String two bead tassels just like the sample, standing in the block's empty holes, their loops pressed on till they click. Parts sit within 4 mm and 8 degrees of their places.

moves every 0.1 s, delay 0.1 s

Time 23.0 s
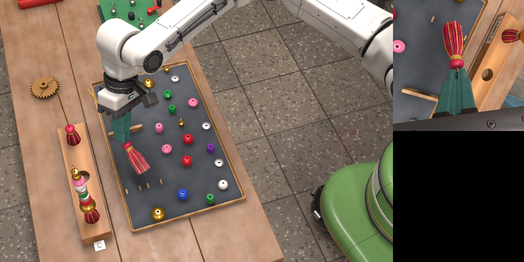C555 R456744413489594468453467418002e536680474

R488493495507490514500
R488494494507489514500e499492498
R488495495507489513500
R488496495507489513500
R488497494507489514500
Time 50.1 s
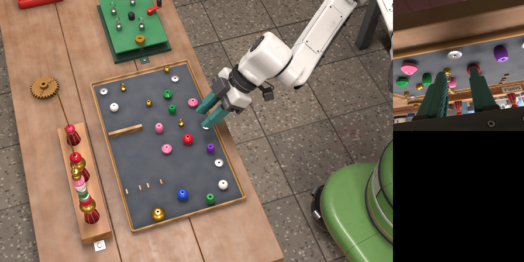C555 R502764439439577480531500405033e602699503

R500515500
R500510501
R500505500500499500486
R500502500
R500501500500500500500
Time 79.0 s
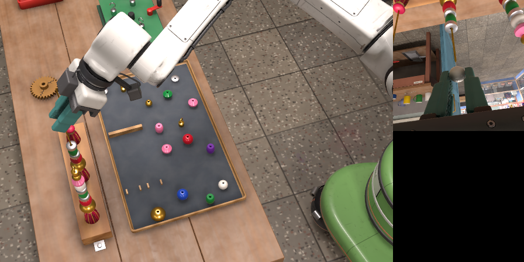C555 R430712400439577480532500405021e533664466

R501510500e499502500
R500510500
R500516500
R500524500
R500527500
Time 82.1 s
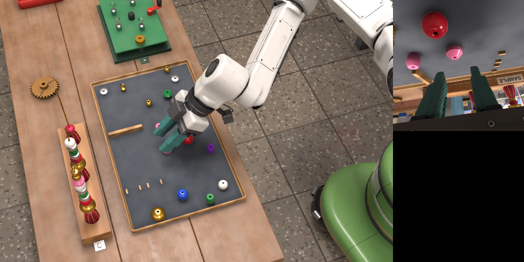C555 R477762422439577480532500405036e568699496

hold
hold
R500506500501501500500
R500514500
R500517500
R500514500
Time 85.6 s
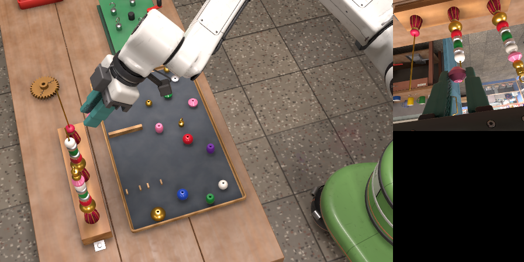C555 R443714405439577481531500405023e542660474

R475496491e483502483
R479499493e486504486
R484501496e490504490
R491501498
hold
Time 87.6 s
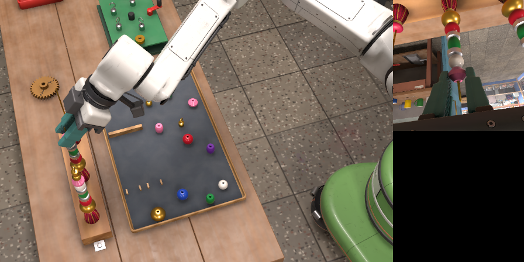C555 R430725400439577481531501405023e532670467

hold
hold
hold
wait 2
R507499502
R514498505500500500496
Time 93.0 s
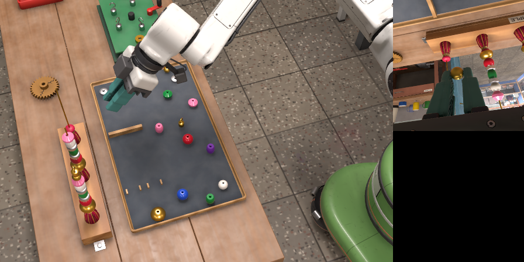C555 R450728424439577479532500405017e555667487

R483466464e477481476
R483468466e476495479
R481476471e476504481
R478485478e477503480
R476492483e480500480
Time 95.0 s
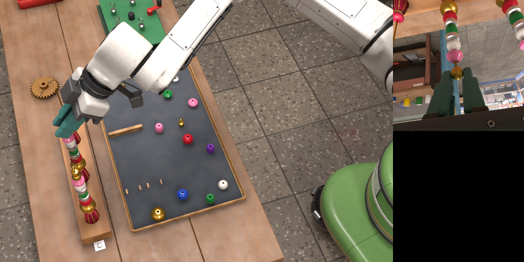C555 R430719400439577480532500405017e533667467

R500505500
R500502500
hold
hold
R500500500
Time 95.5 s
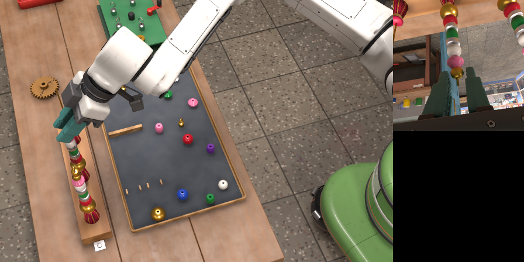C555 R430721400439577480532500405028e532668467

hold
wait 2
R507499503
R515498506
R526499510
R533504515500501500500e523496523
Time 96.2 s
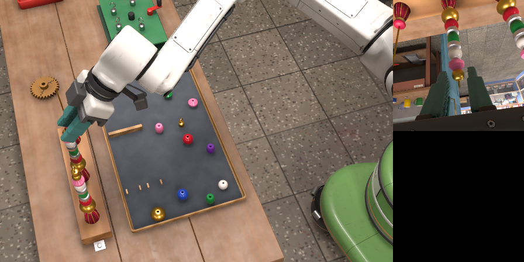C555 R433721401439577480531500405028e534667469

R536515521500502500500
R535525525500503500500
R534531527500503500500
R534531527500503500500e529521526
R534532528500503500500e531520524
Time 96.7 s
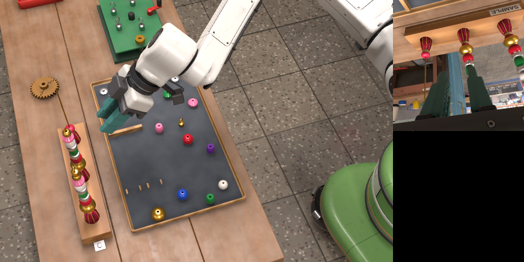C555 R451730413438576482528500404028e548673483

R533532528500503500500
R533532528500503500500
R533531527500503500500
R534531527500503500500e538525517
R533531527500503499500
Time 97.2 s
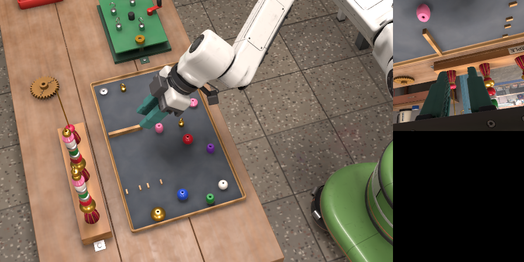C555 R469747428437576486522500402028e566687495

R531529525500503499500
R527525522500503500500
R519519516
R512512510
R506506505
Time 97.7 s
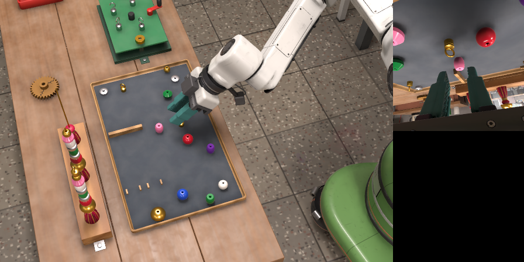C555 R484761440436576489517500402028e585699501

hold
hold
hold
R500507500
R500514500
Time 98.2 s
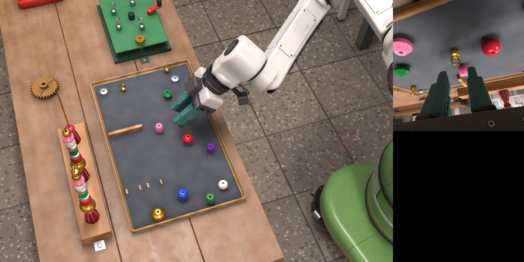C555 R486763441436576489517500402028e587699501

R500516500500501500500e499512498
R500514501
R500510500
R501506500500500500472
hold
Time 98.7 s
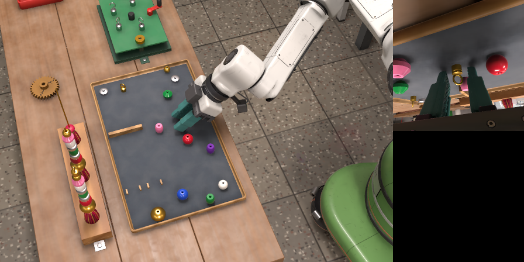C555 R486770441436576489517500401028e587706500

R500501500
hold
hold
hold
hold
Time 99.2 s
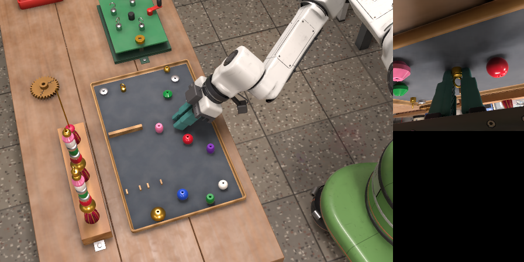C555 R486770441436576489517500401013e587706500

hold
R500493500
R499484500
R496473497500498499500
R492466492500496499500
R483463485500492500500
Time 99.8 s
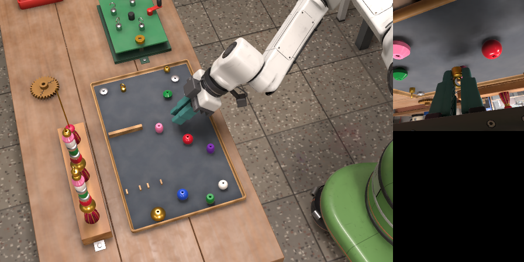C555 R484760440437577488519500402013e584696501

R475463478500487500500e470451494
R471464474500485500500e465447488
R470465473500485500500
R470466473500484500500
R470464474500484500500
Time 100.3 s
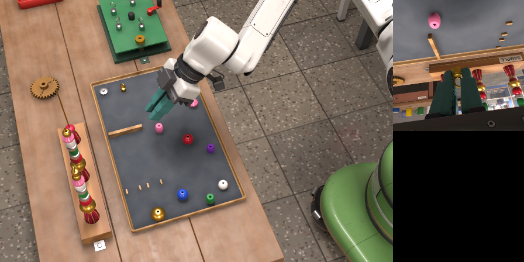C555 R471743428442577474541500409013e570676496

R470464474500485500500e472462475
R469465474500486501500e474489482
R470466474500485500500e474510488
R471466474500485500500e472513487
R471467474500485500500
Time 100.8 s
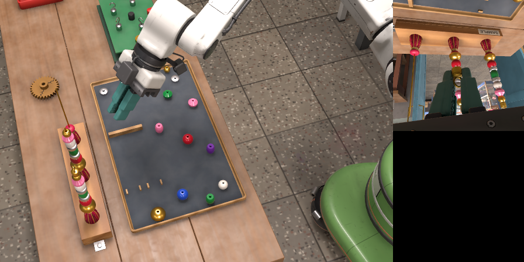C555 R454724414451577458565500424013e555662485

R471470475500485500500
R472478478500488500500
R474486483500492500500e472507477
R474493487500496500500e476505478
R475497490e478505479
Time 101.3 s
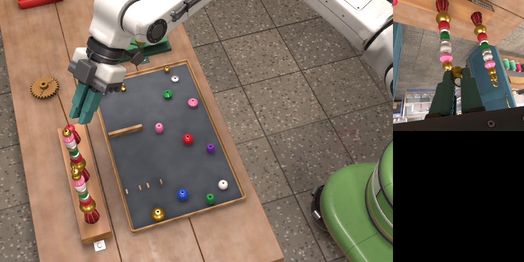C555 R439712402461577449580500440013e539667474

R479501492e483505483
R484502495
R491501498
hold
R500499500
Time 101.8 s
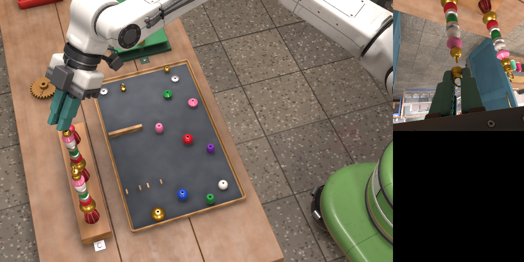C555 R431713399461577449580500440013e531670466

hold
hold
R501503500
R501506499
R501508499
R501508500
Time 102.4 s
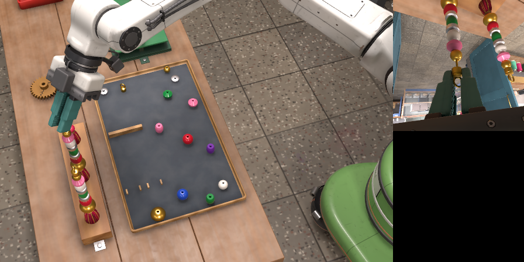C555 R431714399461577449580500440013e531671466

R500508501
R500508500
hold
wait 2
R500502500
R500500500
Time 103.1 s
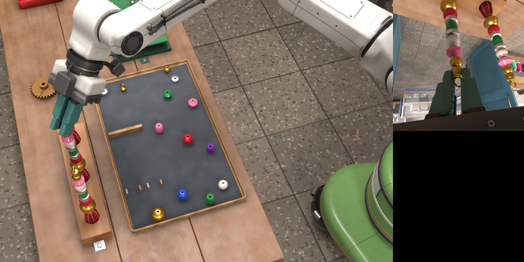C555 R431717399461577449580500440013e531672467

R500498500
R500496500
hold
R500497500
hold
hold
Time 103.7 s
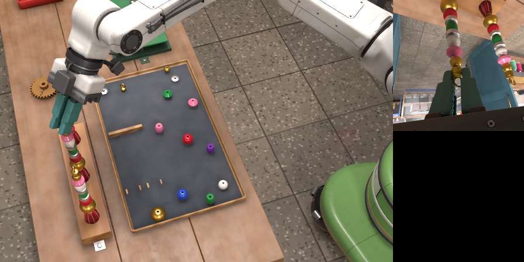C555 R431716399461577449580500440013e531672467

hold
R500501500
R501503500500500500515e499498499
R501503500
R500501500
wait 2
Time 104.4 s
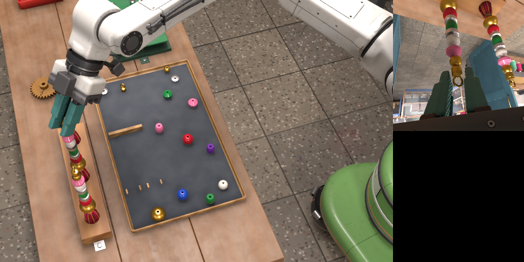C555 R431717399461577449580500440025e531672467

hold
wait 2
R505499506
R510498512
R517498517500502500500
R522500517500504500500e524490522
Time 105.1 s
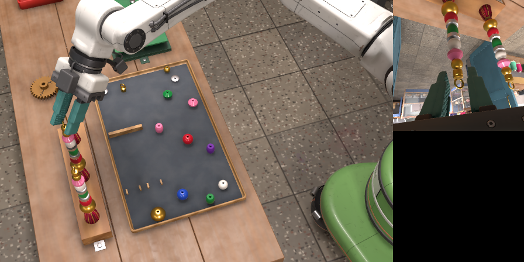C555 R433716401461577449580500440028e533672469

R523504513501510500500
R521508506501516500500
R521511500500518500500e518482510
R522512498499518500500e514492509
R523512497499519500500e511498508
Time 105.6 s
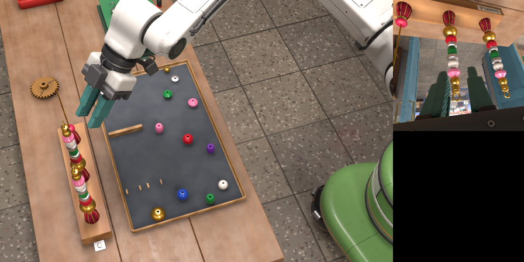C555 R444719407451577459565501424028e544663477

R523512496500519500500
R522512497500519500500
R522512497499519500500
R522512498499519500500
R522512498500519500500e495511500
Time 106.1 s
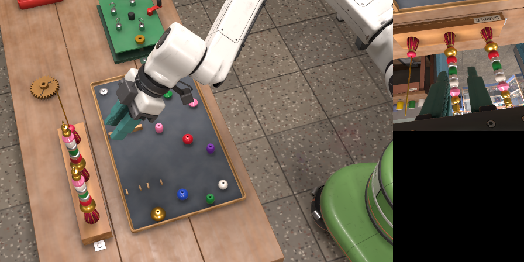C555 R457726405440577477536500407028e548666481

R522512497500519500500e491509495
R523512497500519500500e490510495
R522513497500519500500e487510492
R520513496500519500500e484507489
R518514495500518500500
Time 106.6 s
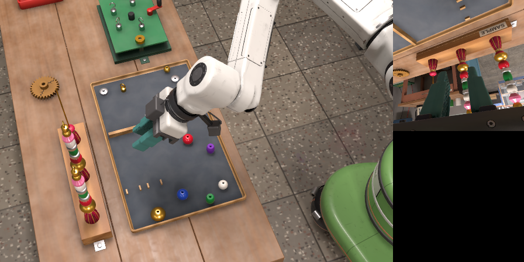C555 R469733404436577499502500400028e544672480

R516514495500518500518
R514514494500519500500
R512515492500519500500
R509515491501519500500e474511471
R507516490500519500500e476511471
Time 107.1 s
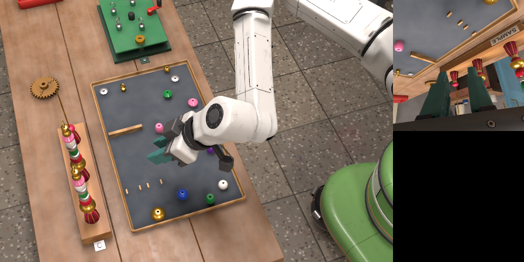C555 R477741400440576523464500407032e530679467

R504517488500519500500e477513470
R501518488500519499500e478509468
R499517486500518499500e479501464
R497517485500518500500e481504465
R496519484500519500500e483507464
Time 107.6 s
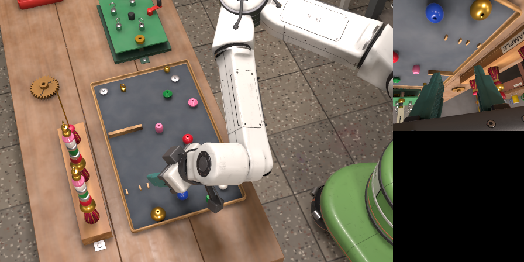C555 R478751394451577542435500424046e518684449

R495518484500519500500e484504462
R495517484500518500500e487505464
R496517484500517500500e489505466
R497516487500515500500e493503470
R497509490500511501500e495501478
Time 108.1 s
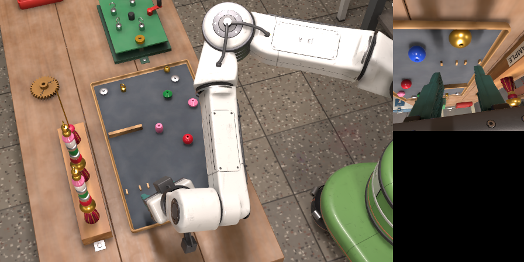C555 R476760386467577555415501448046e513686433

R499506495500505500500e498502491
Re498500498
R500500500500500500500
hold
R500502500
